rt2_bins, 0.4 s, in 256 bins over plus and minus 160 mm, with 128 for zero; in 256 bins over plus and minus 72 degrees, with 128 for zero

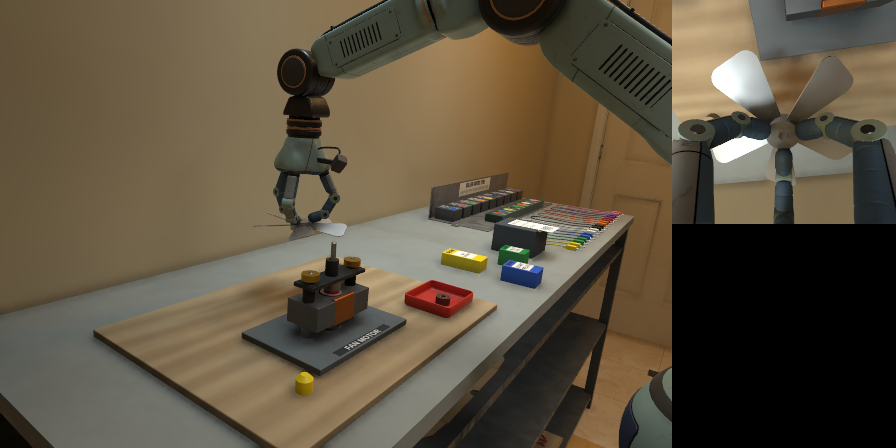R 609 66 148, 0 0 -100, 61 80 0, 27, tips 0 -23 133, 18 10 133, -18 10 132. Base. Camera 44 697 353, 59 -77 -24, -78 -62 7

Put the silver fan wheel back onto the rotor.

0 80 156 154 127 129 128 234 128 128 128 128 128 128 128 128 128 128 128 128
